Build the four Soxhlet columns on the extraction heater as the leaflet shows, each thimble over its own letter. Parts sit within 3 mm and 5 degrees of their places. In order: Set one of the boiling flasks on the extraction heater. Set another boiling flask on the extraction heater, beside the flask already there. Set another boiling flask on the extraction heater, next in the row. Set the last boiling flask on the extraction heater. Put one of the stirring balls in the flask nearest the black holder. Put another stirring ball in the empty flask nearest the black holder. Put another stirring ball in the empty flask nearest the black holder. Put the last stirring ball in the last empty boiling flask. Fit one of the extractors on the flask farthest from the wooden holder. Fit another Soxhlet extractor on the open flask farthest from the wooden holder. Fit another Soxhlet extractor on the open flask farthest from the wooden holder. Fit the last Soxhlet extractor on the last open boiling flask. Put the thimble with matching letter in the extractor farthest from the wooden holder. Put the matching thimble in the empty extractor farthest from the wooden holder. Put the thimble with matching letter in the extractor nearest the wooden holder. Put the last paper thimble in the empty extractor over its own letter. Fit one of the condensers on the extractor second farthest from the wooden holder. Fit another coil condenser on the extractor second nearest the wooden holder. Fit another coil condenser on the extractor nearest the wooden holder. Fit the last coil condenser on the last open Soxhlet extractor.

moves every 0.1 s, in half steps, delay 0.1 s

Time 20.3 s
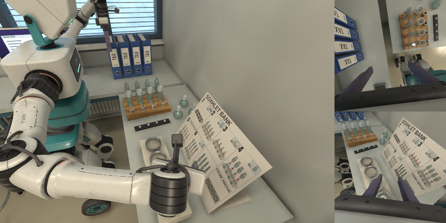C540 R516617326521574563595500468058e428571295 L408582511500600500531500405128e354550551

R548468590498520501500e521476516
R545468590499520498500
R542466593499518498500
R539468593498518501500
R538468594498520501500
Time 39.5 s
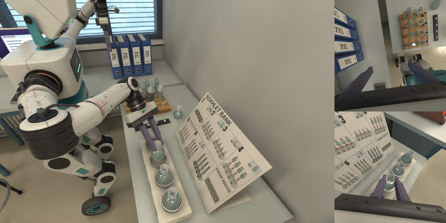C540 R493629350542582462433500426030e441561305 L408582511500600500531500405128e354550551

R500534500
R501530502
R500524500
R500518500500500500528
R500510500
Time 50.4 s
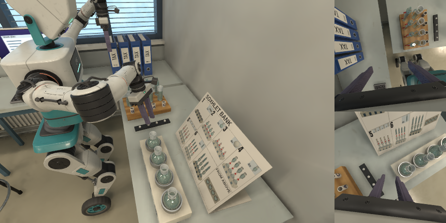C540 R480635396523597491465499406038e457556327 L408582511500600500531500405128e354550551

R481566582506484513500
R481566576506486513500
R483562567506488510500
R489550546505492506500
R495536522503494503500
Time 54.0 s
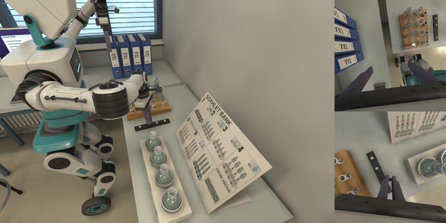C540 R478647406513599498479501402012e463563337 L408582511500600500531500405128e354550551

R519426421
R518430416
R520438415e451488434
R521452414
R521470417
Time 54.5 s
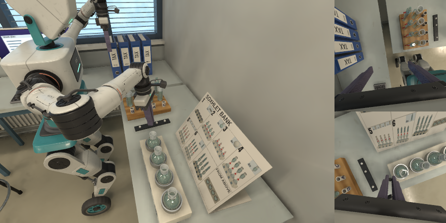C540 R483629384512599498479501402012e450558316 L408582511500600500531500405128e354550551

R515494437
R510512463
R505514485
R502506496
hold
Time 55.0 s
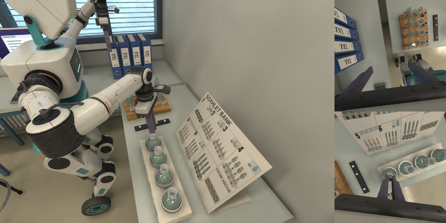C540 R486628372512599498479500402012e443561307 L408582511500600500531500405128e354550551

hold
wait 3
R501508502
R501516502
R500520500
R500516500500500500527
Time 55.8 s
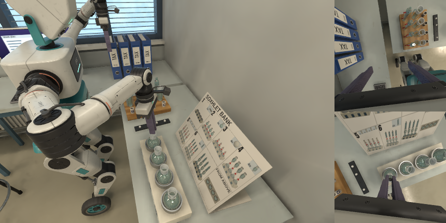C540 R486630372512599497479500402012e443562307 L408582511500600500531500405128e354550551

R500508500
hold
hold
hold
hold
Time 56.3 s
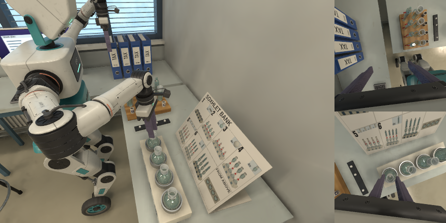C540 R486632372512599497479500402039e443563307 L408582511500600500531500405128e354550551

hold
hold
hold
hold
hold
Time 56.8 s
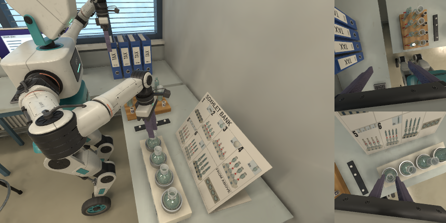C540 R486632372512599497479500402039e443563307 L408582511500600500531500405128e354550551

hold
hold
hold
hold
hold
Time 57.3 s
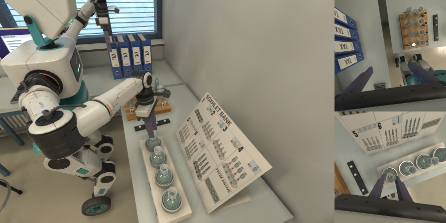C540 R486632372512599497479500402039e443563307 L408582511500600500531500405128e354550551

hold
hold
R496488508
R490478519
R475482542501500502500
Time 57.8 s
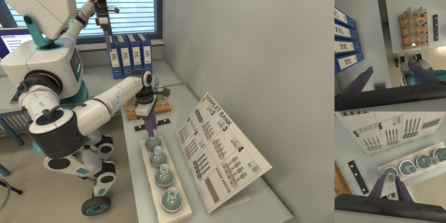C540 R485630373512599497479500402039e443562307 L408582511500600500531500405128e354550551

R462494566501500504500e530476538
R455514577500500506500
R454530581501500507500
R455546577504500507500
R457556573504500507500
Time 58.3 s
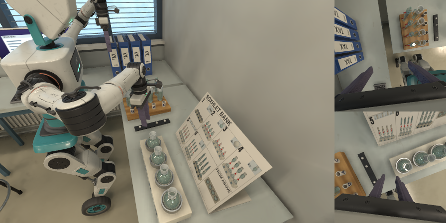C540 R475633392508600498479499402039e452558319 L408582511500600500531500405128e354550551

R457560570502500506500
R459560569502500506500e534512568
R462560564504500507500
R469556556504500507500
R479544537
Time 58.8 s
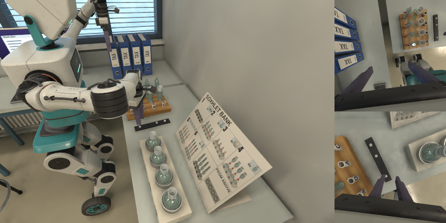C540 R464650410501600499479500402039e462562337 L408582511500600500531500405128e354550551

R490532519
R497516505
R498506501
R500500500
hold
hold
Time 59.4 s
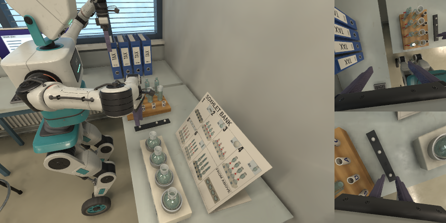C540 R462655414500600500479500402039e465565342 L408582511500600500531500405128e354550551

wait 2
R500512500
R502526499
R502536499
R500538500
R498532501
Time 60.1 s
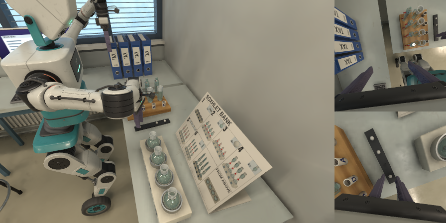C540 R462661414500600500479500402039e465569343 L408582511500600500531500405128e354550551

R500522500
R500510500
R500504500
hold
R500500500500500500462
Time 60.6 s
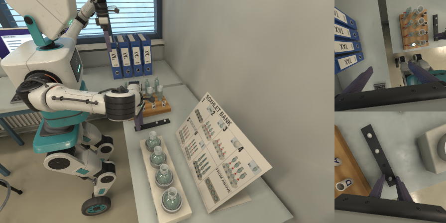C540 R462665414500600500479500402039e466571344 L408582511500600500531500405128e354550551

hold
hold
hold
hold
hold
